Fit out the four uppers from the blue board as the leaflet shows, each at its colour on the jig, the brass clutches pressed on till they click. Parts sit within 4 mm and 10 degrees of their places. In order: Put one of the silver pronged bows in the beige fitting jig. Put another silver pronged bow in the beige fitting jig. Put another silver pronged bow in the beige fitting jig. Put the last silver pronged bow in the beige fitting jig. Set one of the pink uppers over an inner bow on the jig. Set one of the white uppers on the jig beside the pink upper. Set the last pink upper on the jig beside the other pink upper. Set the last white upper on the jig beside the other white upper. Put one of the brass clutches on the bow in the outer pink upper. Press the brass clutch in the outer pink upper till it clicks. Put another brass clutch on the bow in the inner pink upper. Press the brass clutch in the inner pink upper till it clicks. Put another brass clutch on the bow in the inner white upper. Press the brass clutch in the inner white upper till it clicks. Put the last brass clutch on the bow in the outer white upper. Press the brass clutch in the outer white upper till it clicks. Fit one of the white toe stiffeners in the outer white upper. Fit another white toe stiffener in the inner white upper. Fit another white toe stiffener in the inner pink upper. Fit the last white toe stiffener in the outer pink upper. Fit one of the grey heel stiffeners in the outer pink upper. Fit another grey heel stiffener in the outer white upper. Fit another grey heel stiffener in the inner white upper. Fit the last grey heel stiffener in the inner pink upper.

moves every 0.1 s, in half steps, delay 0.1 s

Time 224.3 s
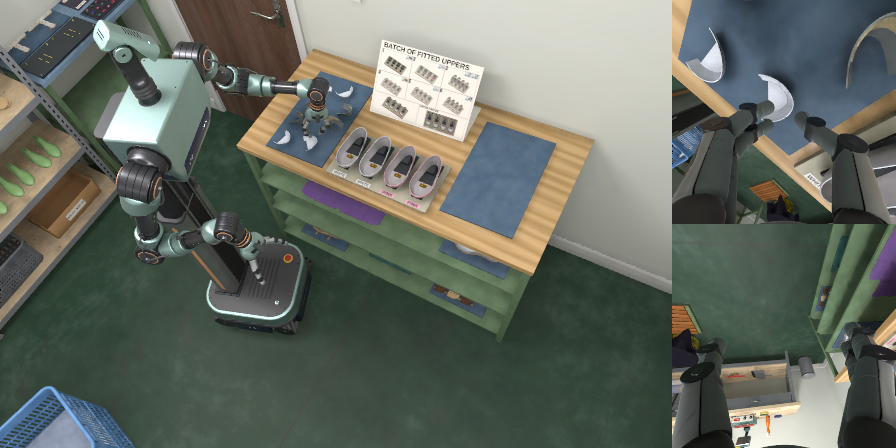C560 R393884433536593492544490589126t500425646i512574647m488574647e298860444 L422914590476597496596524514022t500520646i512481647m488481647e357853608

hold
L502506504
L506516502
L503530499
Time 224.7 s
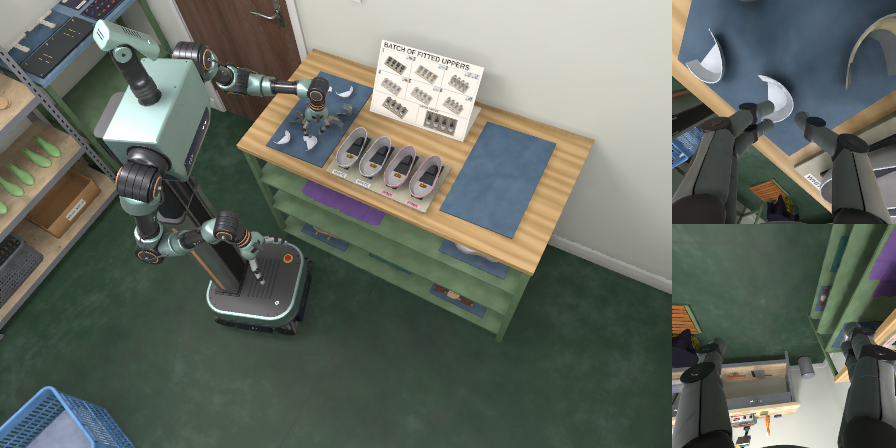C560 R392883434536593492544490589126t500425646i512574647m488574647e298860444 L422915591476597496596524514022t500520646i512481647m488481647e358853608

L499538502
L496538502
R497498501 L493530500
L491522499
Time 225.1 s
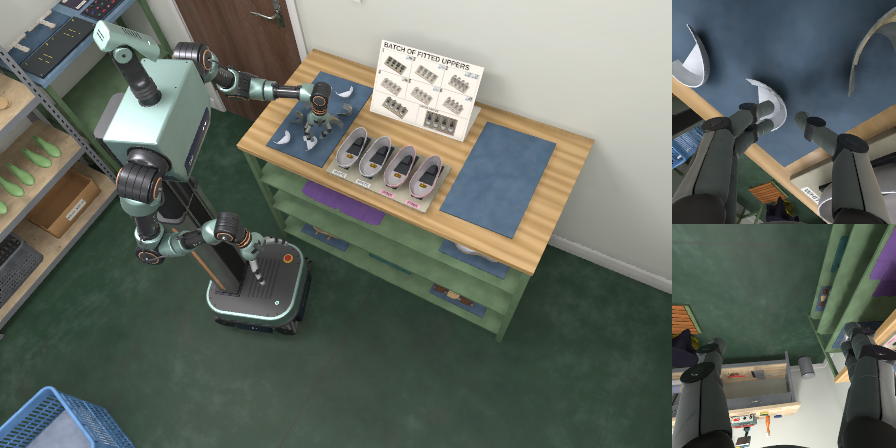C560 R393884434536593492544490589126t500425646i512574647m488574647e299861444 L422922591476597496596524514022t500520646i512481647m488481647e358855605

L493516500
L496508499
hold
L498498499
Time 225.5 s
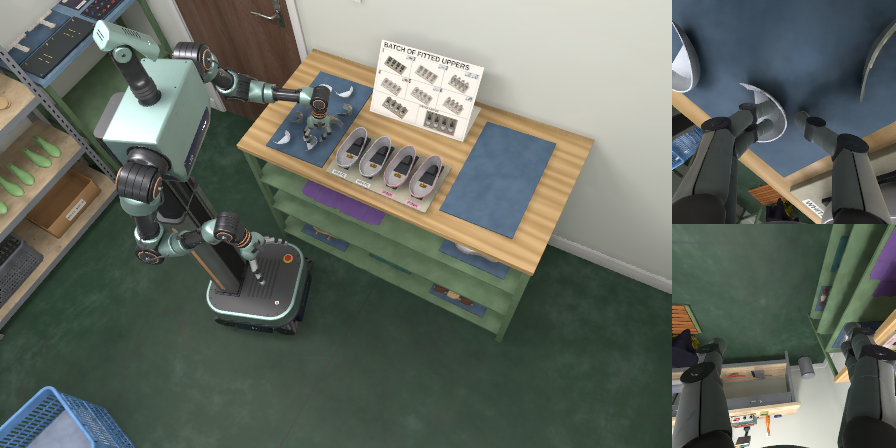C560 R393884434536593492544490589126t500425646i512574647m488574647e299861444 L421926591476597496596524514022t500520646i512481647m488481647e357856603

Lt500496500i500505500m500506500
Lt500495500i500506500
Lt500495500i500506500m500506500
Lt500495500i500506499m500507499
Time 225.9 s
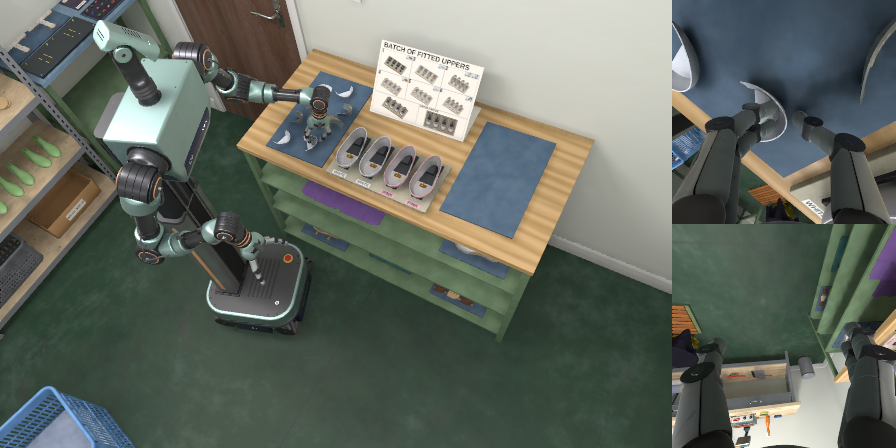C560 R393884434536593492544490589126t500425646i512574647m488574647e299861444 L421926591476597496596524514014t500517646i512485647m488485647e357856603

Lt500495500i500506500m500506500
Lt500495500i500506500m500506500
Lt500495500i500505500m500506500
Lt500497499i500502499m500503499
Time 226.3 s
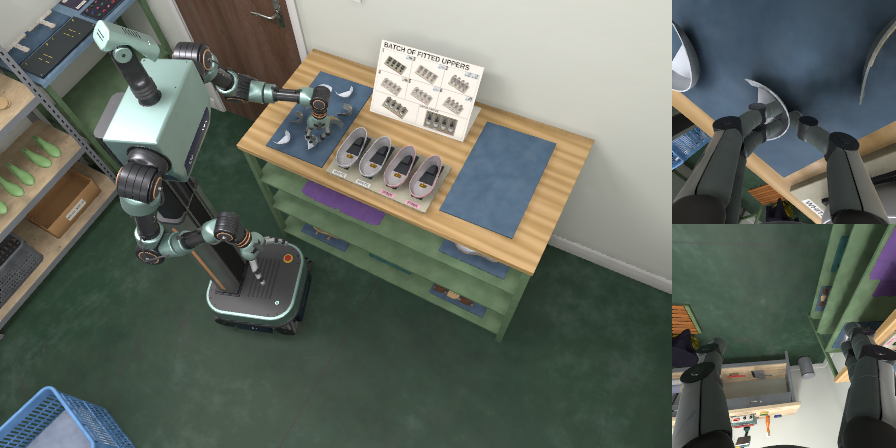C560 R393884434536593492544490589126t500425646i512574647m488574647e299861444 L421926591476597496596524514004t500512646i512491647m488491648e357856603

Lt500493496i500505497m500506497
Lt500488494i500509496m500509495
Lt500487494i500510496m500510495
Lt500487494m500511495
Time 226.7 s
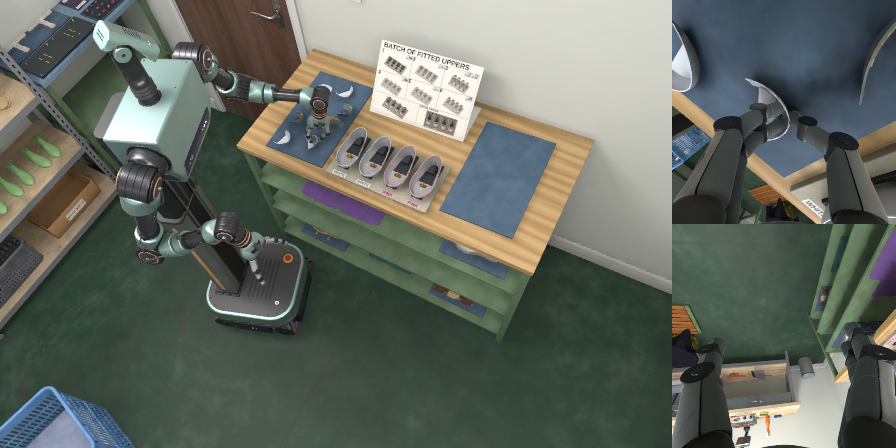C560 R393884434536593492544490589126t500425646i512574647m488574647e299861444 L421926591476597496596524514002t500511645i512492647m488492647e357856603

Li500509496
hold
hold
L498488499
L498472499501498498500
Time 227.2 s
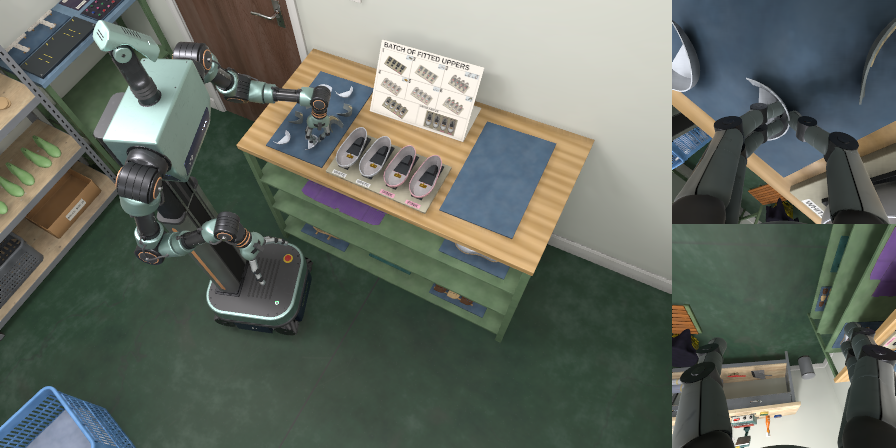C560 R393884434536593492544490589126t500425646i512574647m488574647e299861444 L421926591476597496596524514001t500511645i512492646m488492647e357856603

L499452497503488499500
L503436492506476499500
L509432487510452499500
L514436478514428500500
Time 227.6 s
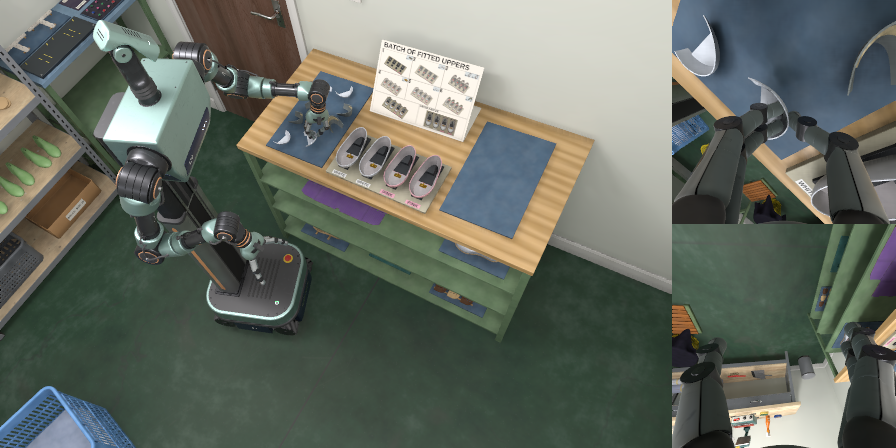C560 R393884434536593492544490589126t500425646i512574647m488574647e299861444 L422915590478597496594522527001t500511645i512492646m488492647e357854607

L519452474516416501500
L522466471518410502500
L520476470518406502500
L520482470519404500500
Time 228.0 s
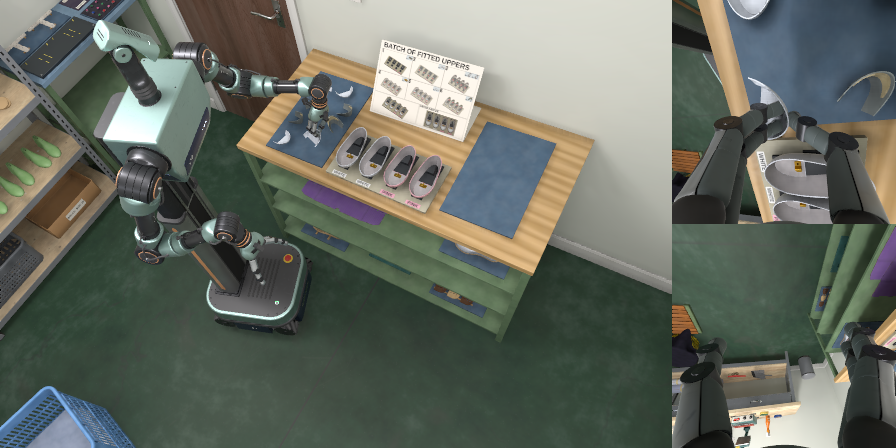C560 R393884434536593492544490589126t500425646i512574647m488574647e299861444 L427906585480598495560516578001t500511645i512492646m488492647e361854606

L518488473516406501500
L519490474514408500500
L520494473516408501500
L522496471515406503500
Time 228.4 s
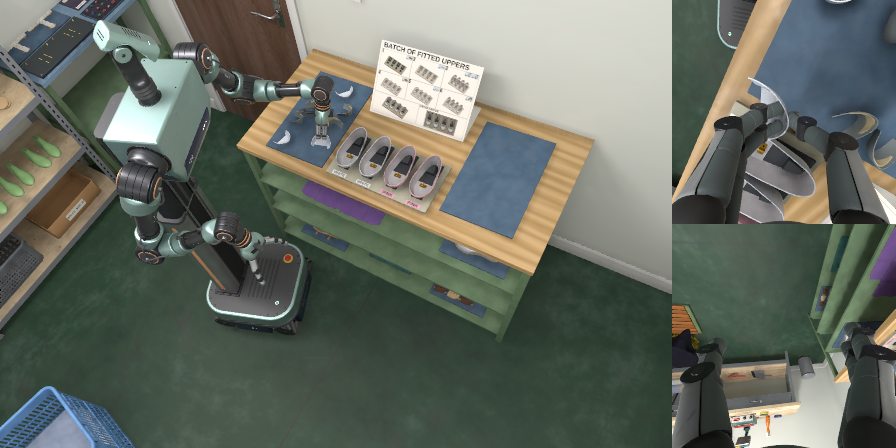C560 R393884434536593492544490589126t500425646i512574647m488574647e299860444 L431904579483598494497505600001t500511645i512492646m488492647e364855601

L520498470513404502500
L520498473513404502500
L519498474513406502500
L520498473511406502500
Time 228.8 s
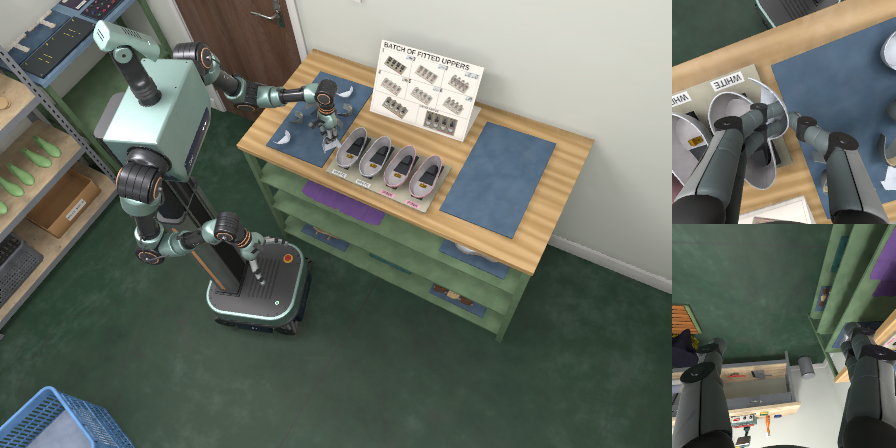C560 R393884434536593492544490589126t500425646i512574647m488574647e299860444 L436904573486599493434495575001t500511645i512492646m488492647e367857594

L519498472511406502500
L519500472511406502500
L522500471509404504500
L520502473509406504500
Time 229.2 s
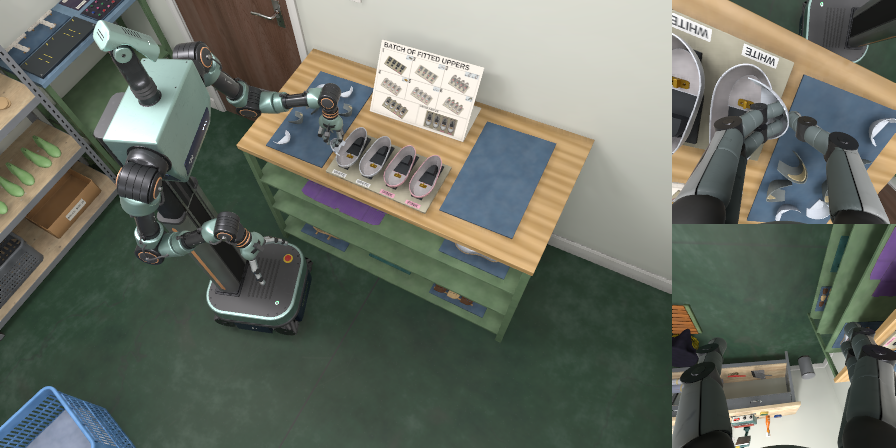C560 R393884434536593492544490589126t500425646i512574647m488574647e299860444 L441904567489599492402490516001t500511645i512492646m488492647e370858587

L520504473508404503500
L518506473508406503500
L517508475505412503500
L515510477505422503500
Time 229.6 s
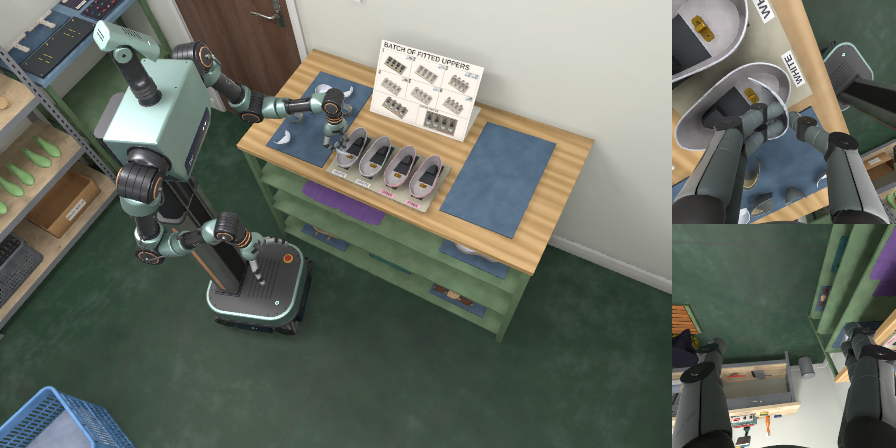C560 R393884434536593492544490589126t500425646i512574647m488574647e299860444 L446906561492599491415488449001t500511645i512492646m488492647e372859581

L512512482503436502500
L509514487503450502500
L506514492502468501500
L502512497500484500500
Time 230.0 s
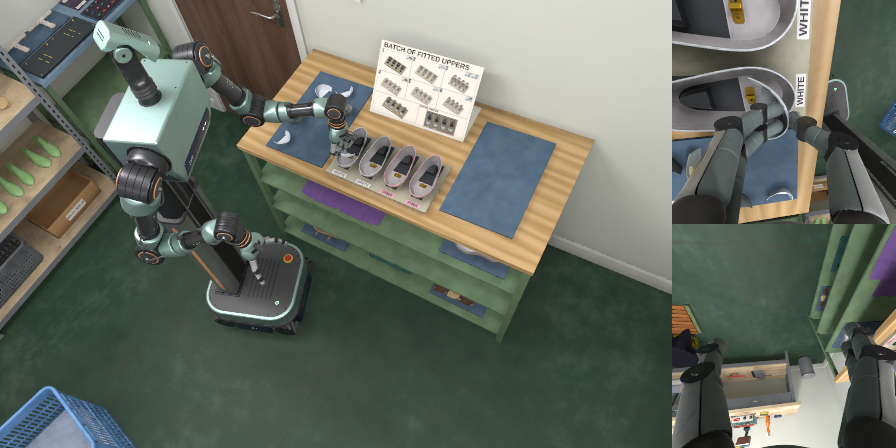C560 R393884434536593492544490589126t500425646i512574647m488574647e298860444 L448909557493599490444488418001t500511645i512492646m488492647e374859577

L498508499
hold
L497500501500500500500
hold
